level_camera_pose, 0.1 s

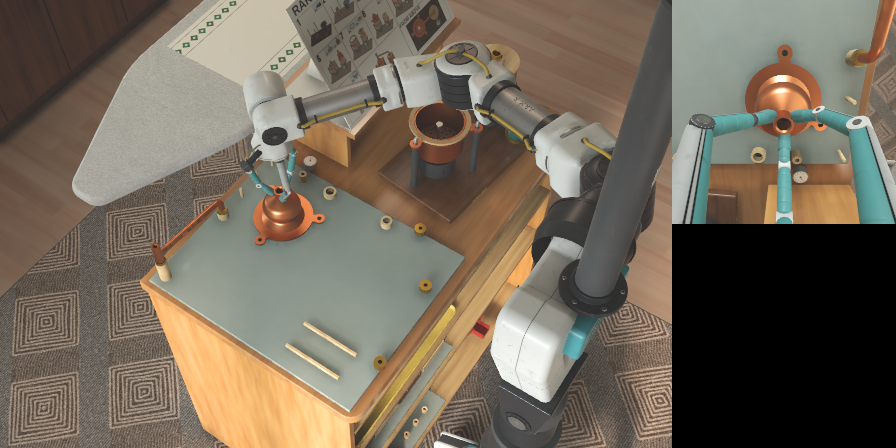R -181 1517 1169, 0 100 0, -41 0 91, 17, tips 0 -16 198, 12 8 199, -13 8 199. Base. Camera 1615, -3 81 58, 100 4 0
R455879542500600500459500591017t500500500i500500500m500500500 B500500500

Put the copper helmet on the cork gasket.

R457870542500600500459500591002t500512496i482489493m517488493
